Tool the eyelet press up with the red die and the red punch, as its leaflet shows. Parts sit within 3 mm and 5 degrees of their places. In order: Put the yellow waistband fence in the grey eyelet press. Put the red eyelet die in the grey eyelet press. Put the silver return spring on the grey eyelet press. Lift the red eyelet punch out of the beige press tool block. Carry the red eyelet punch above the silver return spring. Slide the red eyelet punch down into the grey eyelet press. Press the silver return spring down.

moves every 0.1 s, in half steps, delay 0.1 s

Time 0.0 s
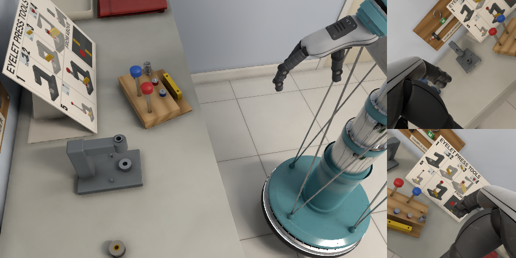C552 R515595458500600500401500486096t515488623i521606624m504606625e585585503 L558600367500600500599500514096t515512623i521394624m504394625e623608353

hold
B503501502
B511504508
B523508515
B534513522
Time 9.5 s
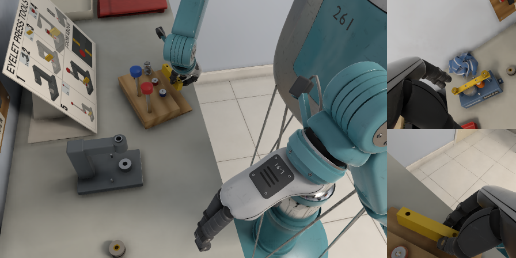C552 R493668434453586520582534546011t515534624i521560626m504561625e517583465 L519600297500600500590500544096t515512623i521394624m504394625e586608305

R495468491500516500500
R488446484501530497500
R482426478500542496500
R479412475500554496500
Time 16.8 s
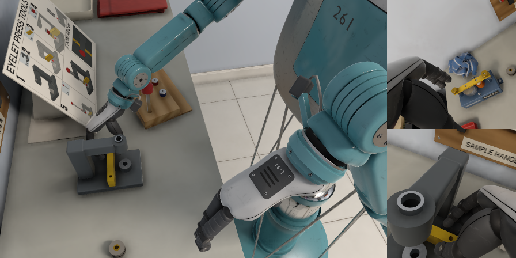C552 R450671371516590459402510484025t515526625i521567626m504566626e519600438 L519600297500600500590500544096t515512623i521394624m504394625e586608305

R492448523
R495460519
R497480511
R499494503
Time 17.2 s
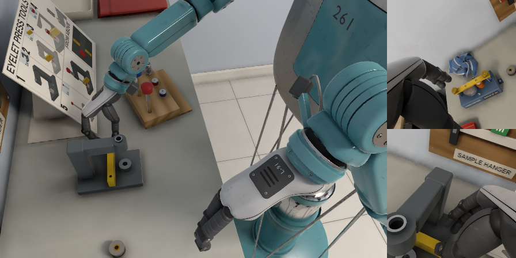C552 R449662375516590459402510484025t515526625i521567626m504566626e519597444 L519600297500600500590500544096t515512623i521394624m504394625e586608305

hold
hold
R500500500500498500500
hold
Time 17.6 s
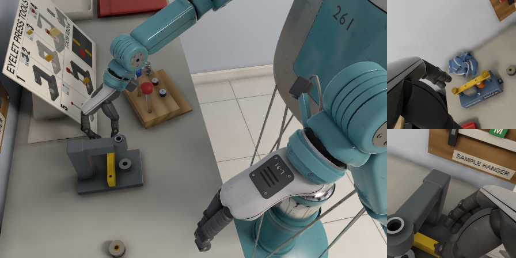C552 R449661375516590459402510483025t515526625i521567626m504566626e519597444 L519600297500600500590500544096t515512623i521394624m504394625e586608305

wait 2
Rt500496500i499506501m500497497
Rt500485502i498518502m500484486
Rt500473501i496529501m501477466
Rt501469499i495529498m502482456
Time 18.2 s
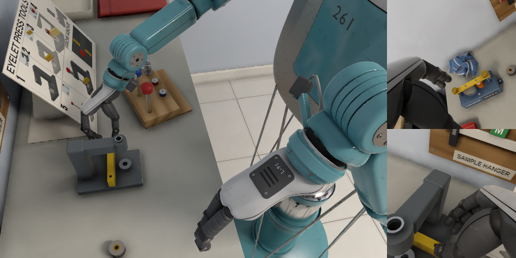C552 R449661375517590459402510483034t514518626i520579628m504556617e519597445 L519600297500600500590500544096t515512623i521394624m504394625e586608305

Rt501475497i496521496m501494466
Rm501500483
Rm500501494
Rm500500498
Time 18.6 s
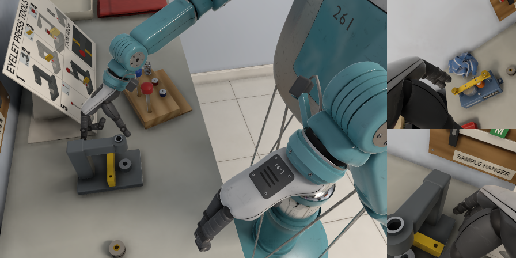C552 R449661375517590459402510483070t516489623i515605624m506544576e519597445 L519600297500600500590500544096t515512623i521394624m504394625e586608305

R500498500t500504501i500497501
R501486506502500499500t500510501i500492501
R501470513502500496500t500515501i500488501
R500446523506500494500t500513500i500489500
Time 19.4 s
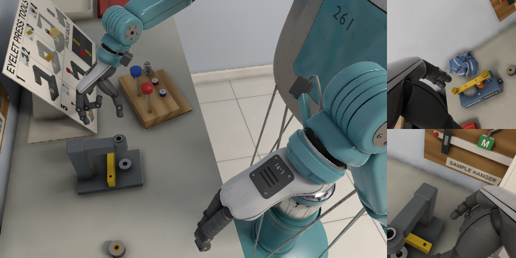C552 R450642383522591465403517483039t516511624i515587625m506544575e515587457 L519600297500600500590500544096t515512623i521394624m504394625e586608305

R516408547519494496500t500509500i500488500
R523422547522492501500t500499500i500499500
R531438549526488505500t500504499i500494499m500500498
R541456550530486512500t500501500i500496500m500500499
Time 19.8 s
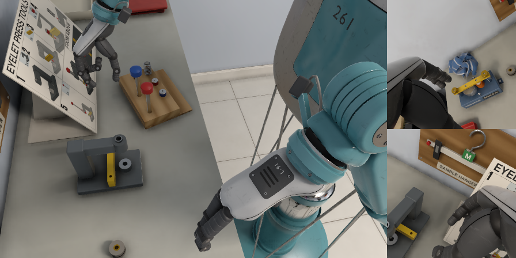C552 R454624394524595479404520481025t516520624i515576625m506544575e513576466 L519601297500600500590500544096t515512623i521394624m504394625e586608305

R549472548533484518500
R558490547538480522500t500509499i501491499m500500498
R565508548543478526500t499500500i500499500m500500501
R570524549546476531500t500506499i500494499m500499500
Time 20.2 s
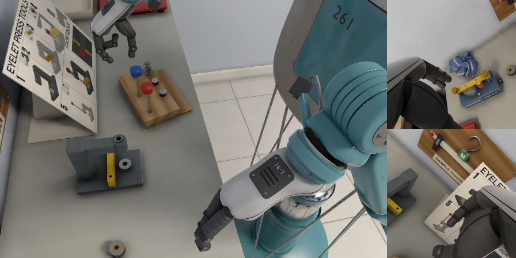C552 R464619406510599507404512473016t516525624i516569625m506544572e517568475 L519600297500600500590500544096t515512623i521394624m504394625e586608305

R573536550546474536500t500497501i499503501m500500502
R568546549545474534500
R555554547544474532500
R541566546540474530500
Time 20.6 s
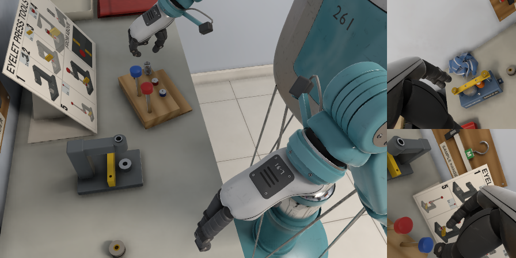C552 R478627417482590539409500457018t515524625i515571626m506543574e523567480 L519600297500600500590500544096t515512623i521394624m504394625e586608305

R529576546538474529500
R514588545536474526500
R504594542532474523500
R493592536526478517500
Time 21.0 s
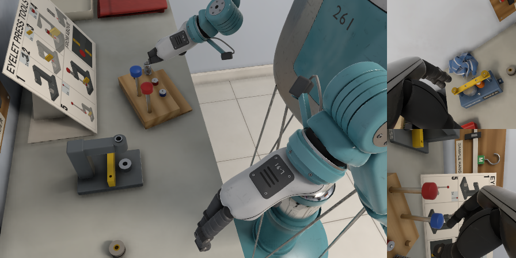C552 R482644428456571555420497440019t515523625i515571626m506544574e531575480 L519600297500600500590500544096t515512623i521394624m504394625e586608305

R488584530521482513500e513534483
R485564522514486508500
R489542513509490504500
R495520507
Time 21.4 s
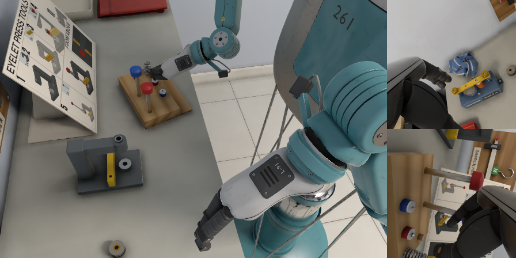C552 R479659434444559558428499431019t515523625i515571626m506544574e533581476 L519600297500600500590500544096t515512623i521394624m504394625e586608305

hold
R500500500500500500500
hold
hold
R497510502
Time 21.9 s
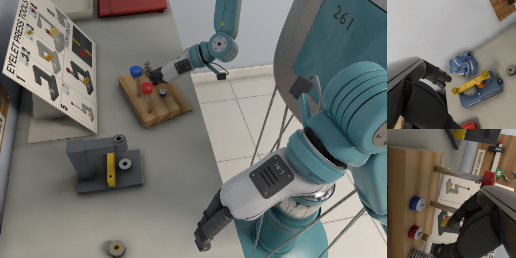C552 R479661434443557558429500430019t515523625i515571626m506544574e533582476 L519600297500600500590500544096t515512623i521394624m504394625e586608305

R492522507
R490534510
R489542513
R490540510501500502500
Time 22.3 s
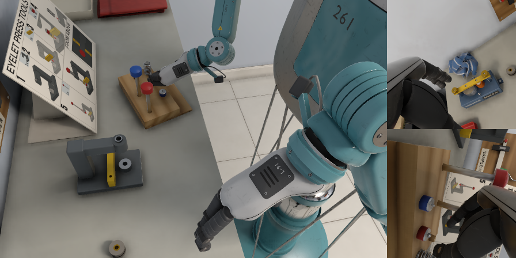C552 R477667436443557558429500430019t515523625i515571626m506544574e534585474 L519600297500600500590500544096t515512623i521394624m504394625e586608305

R492530507
R494524506
R496522505
hold
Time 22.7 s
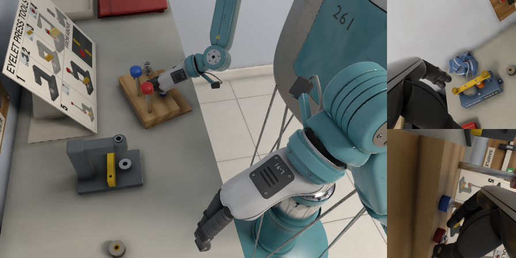C552 R476673438442557559429500430019t515523625i515571626m506544574e535588471 L519600297500600500590500544096t515512623i521394624m504394625e586608305

hold
R500500500
Rt500507500i500494500
hold
Rt500507500i500493500
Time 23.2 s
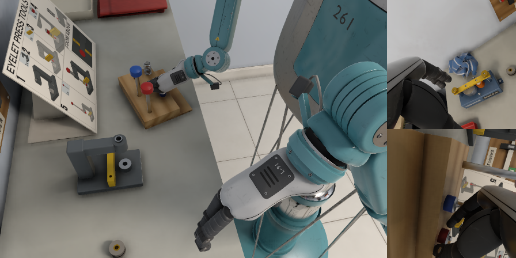C552 R475674438442557559429500430015t515526625i515569626m506544574e535589471 L519600297500600500590500544096t515512623i521394624m504394625e586608305

Rt500501499i500493499
Ri500493500
Ri500494500
Rt500502500i500498500
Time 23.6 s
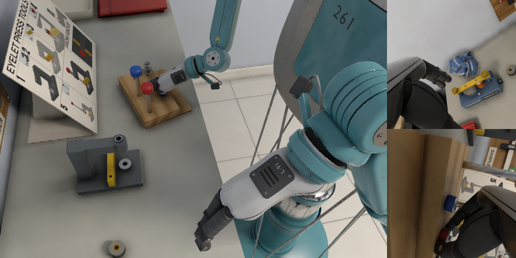C552 R475674438442557559429500430011t515526625i515561626m506544574e535588471 L519600297500600500590500544096t515512623i521394624m504394625e586608305

Rt501509498i501494497m500500499
Rt501515496i502489495m500500497
Rt502519495i503484494
R500494500m500500497
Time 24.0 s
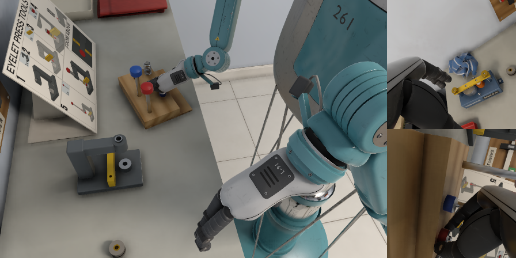C552 R475674438442557559429500430008t515528624i516560625m506544573e535589471 L519600297500600500590500544096t515512623i521394624m504394625e586608305

R500484500m500500497
R500472500m500500497
R500460500t501516495i502484494m500500497
R500460500
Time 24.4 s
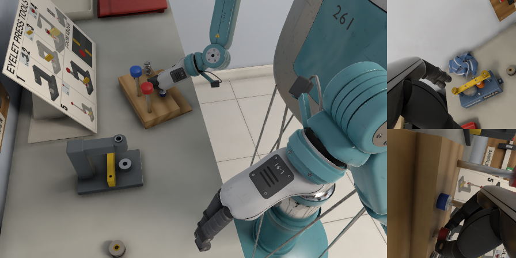C552 R475669438442557559429500430008t515529624i516560625m506544569e534585474 L519600297500600500590500544096t515512623i521394624m504394625e586608305

R500466500m500500497
R500478500500500500500
hold
Rm500500497
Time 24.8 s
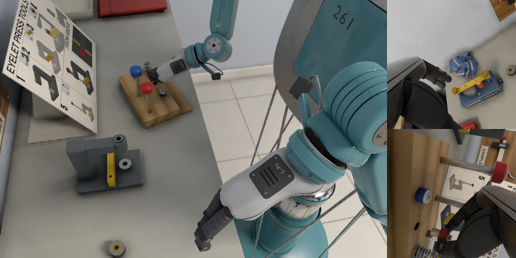C552 R475663438442557558429500430008t515529624i516560625m506544566e533582476 L519600297500600500590500544096t515512623i521394624m504394625e586608305

hold
R500500500
R504496495
R513490486500496500500
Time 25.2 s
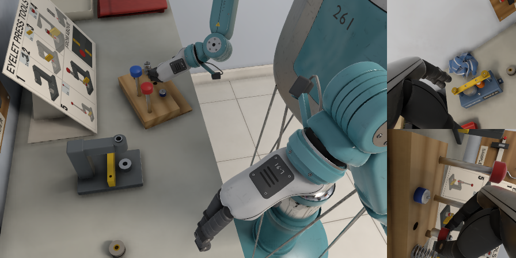C552 R475663438442557558429500430008t515529624i516560625m506544564e533582476 L519600297500600500590500544096t515512623i521394624m504394625e586608305

R523482473500492500500
R538472457500490500500
R549462441500486500500e501500502
R554456427500484500500e499504498
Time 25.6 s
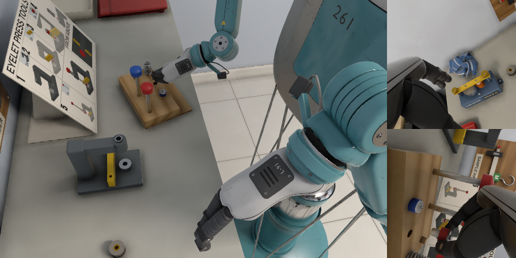C552 R482658430439557555433500426008t515529624i516560625m506544564e534581477 L519600297500600500590500544096t515512623i521394624m504394625e586608305

R548460419500482500500e506516490
R539472415500482500500e508526482
R522486415499482498500e504534472
R504498412497482499500e499538463
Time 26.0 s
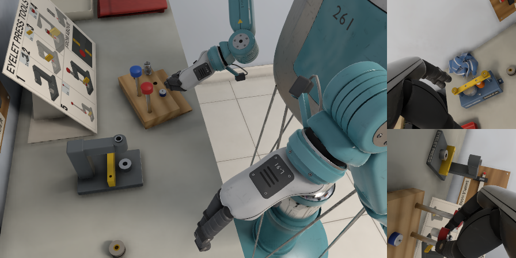C552 R491651413432558546444500417008t515529624i516560625m506544564e535586473 L519600297500600500590500544096t515512623i521394624m504394625e586608305

R485514411498482501500
R468526410500482500500
R457538410499482498500
R447544408499482498500
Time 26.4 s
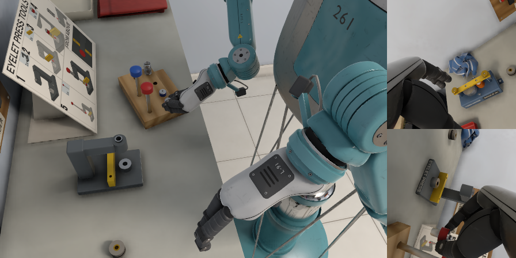C552 R486655393427558537455500411008t515529624i516560625m506544564e533596461 L519600297500600500590500544096t515512623i521394624m504394625e586608305

R441546411499484498500
R441540419499486498500
R445532430499490498500e469516435
R445522442497494499500
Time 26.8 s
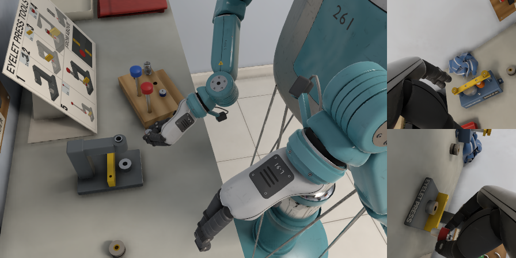C552 R474664374424558529464500407008t515529624i516560625m506544564e527602446 L519600297500600500590500544096t515512623i521394624m504394625e586608305

R448512450
R454508460499498498500
R467508471
R482512485
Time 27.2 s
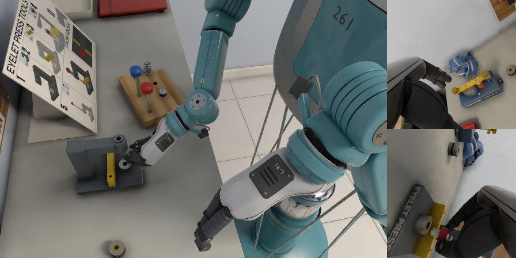C552 R463667364423558527466499406008t515529624i516560625m506544564e523603436 L519600297500600500590500544096t515512623i521394624m504394625e586608305

R494512494
hold
hold
hold
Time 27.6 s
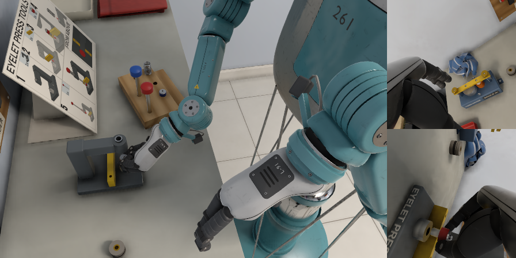C552 R462669363424559527467499406008t515529624i516560625m506544564e523603434 L519600297500600500590500544096t515512623i521394624m504394625e586608305

R500504504
R499510505
R500510504
R500508500
R501504497
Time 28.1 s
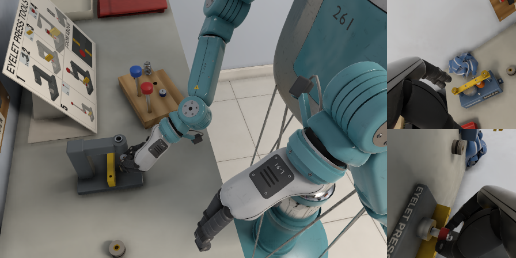C552 R462670364423559527467499406008t515529624i516560625m506544564e524604434 L519600297500600500590500544096t515512623i521394624m504394625e586608305

R498502497
R498502497
R499504498
R501504502
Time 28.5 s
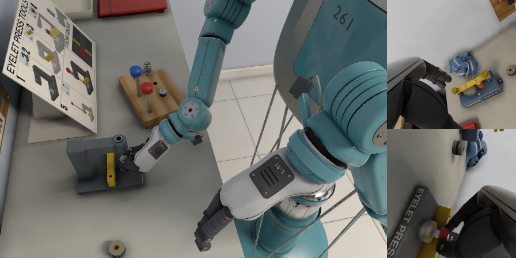C552 R462671363424559527467499406008t514529624i516560625m506544564e524604433 L519600297500600500590500544096t515512623i521394624m504394625e586608305

R502504503
R502502503
hold
hold
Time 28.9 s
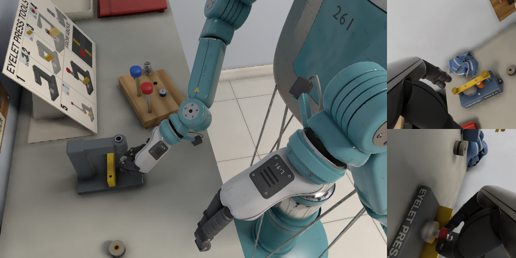C552 R462671363423559526467499406008t515529624i516560625m506544564e524604433 L519600297500600500590500544096t515512623i521394624m504394625e586608305

R501504502
R501508502t503516496m500501499
R501512502
R500510500t502512497i502488496
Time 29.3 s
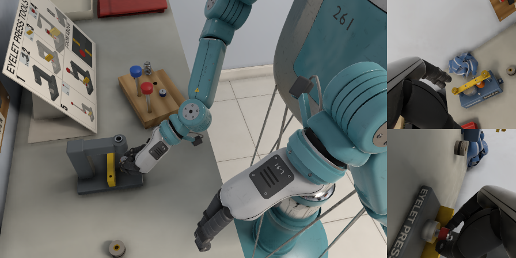C552 R462672364423559527467499406008t516529624i516560625m506545563e524604432 L519600297500600500590500544096t515512623i521394624m504394625e586608305

R500506500t500504499i501496499m500499500
Rt499499500i500501500m500499501
Rt499498500i500501500
Rt499498500i499501500
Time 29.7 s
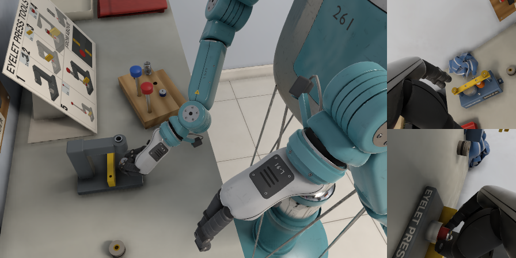C552 R462674364424559527467499406010t515528624i515562626m506544563e525604432 L519600297500600500590500544096t515512623i521394624m504394625e586608305

R500500500t500498500i500501500
Rt500495500i500507500m500500502
Rt500495500i500509499m500500504
Rt500497500i500507500
Ri500503500m500499507
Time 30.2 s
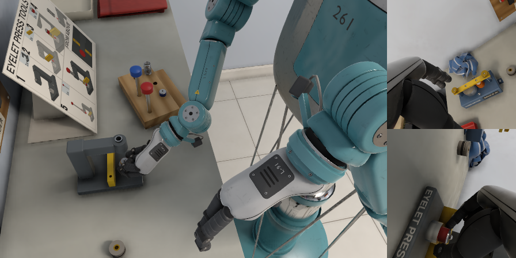C552 R462674364424559527467499406019t515523624i515571625m506544567e525604432 L519600297500600500590500544096t515512623i521394624m504394625e586608305

R500498500m500500506
R503490498m500500506
R508480498m500500502
R516472495m500500502
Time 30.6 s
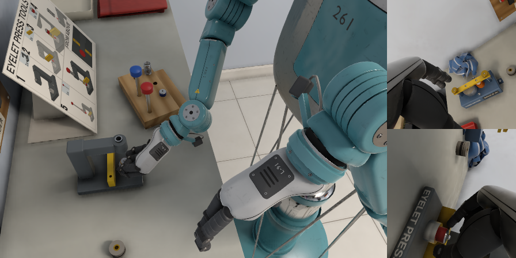C552 R463671363424559526467499406020t515523624i515571626m506543573e525604433 L519600297500600500590500544096t515512623i521394624m504394625e586608305

R521470492
R534466487
R544466484e505500509
R533476493500502500500
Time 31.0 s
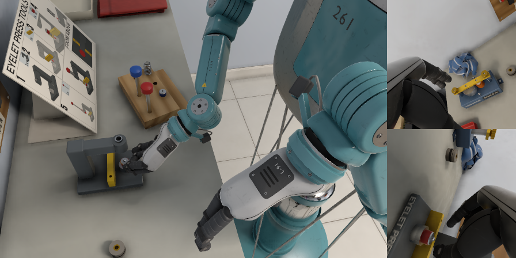C552 R470664361424559526467499406020t515523624i515571626m507543574e526604436 L519600297500600500590500544096t515512623i521394624m504394625e586608305

R515488503
R504496507499502498500
hold
hold
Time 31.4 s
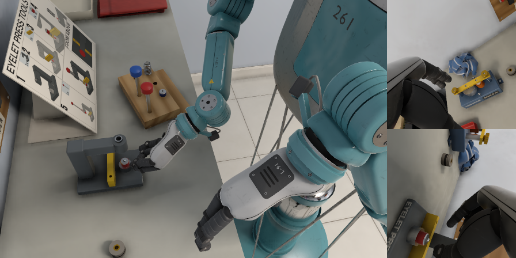C552 R472663362424560527465499406020t515523624i515571626m507543574e526604437 L519600297500600500590500544096t515512623i521394624m504394625e586608305

hold
Rt500499500i500501500
Rt500492502i501510502m499501509
Rt500480502i502518502m498514535
Rt500472499i505528499m498541547
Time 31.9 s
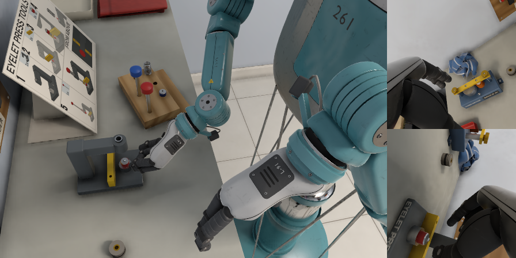C552 R472663362424560527466499406033t515514626i516581627m506544587e526604437 L519600297500600500590500544096t515512623i521394624m504394625e586608305

Rt500474497i507524497m500554539
Rt500483497i506516497m502544517
Rm502528502
Rm501513499
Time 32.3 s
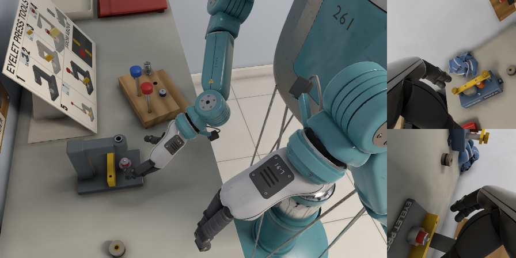C552 R472663362424560527466499406096t515489623i523606624m506599626e526604437 L519600297500600500590500544096t515512623i521394624m504394625e586608305

hold
hold
R503486501497500499500t500505501i500495501m500493500
R502466503495500496500t500510501i500489501m500487500
